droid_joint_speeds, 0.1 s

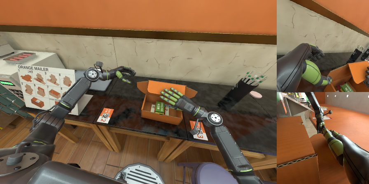R joints 17 32 -20 100 115 -42 -115, 518 -86 115, 73 56 -39, -24 75 62, 29, tips 56 104 74, 27 143 97, 4 153 102, -18 145 98, -40 122 85. L joints 37 46 -24 93 102 -46 19, 561 172 212, 2 -90 -44, -97 9 -22, 62, tips 15 -8 125, 21 -85 126, 4 -85 125, -12 -86 122, -27 -84 110. Torso joints 339. Base. Camera 101 19 551, 70 17 -70, 23 -97 0

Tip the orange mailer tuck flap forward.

[-0.23, 0.60, 0.00, 0.70, 0.06, 0.36, 0.93, 0.69, 0.000, 0.000, 0.000, 0.000, 0.000, 0.000, 0.000, 0.000, 0.000, 0.000, 0.000, 0.000, 0.000, 0.000, 0.000, -0.31, 0.18, 0.12, 0.18, -0.15, 0.40, 0.21, 0.35, 0.000, 0.000, 0.000, 0.000, 0.000, 0.000, 0.000, 0.000, 0.000, 0.000, 0.000, 0.000, 0.000, 0.000, 0.000, 0.006, 0.000, 0.000, 0.00]
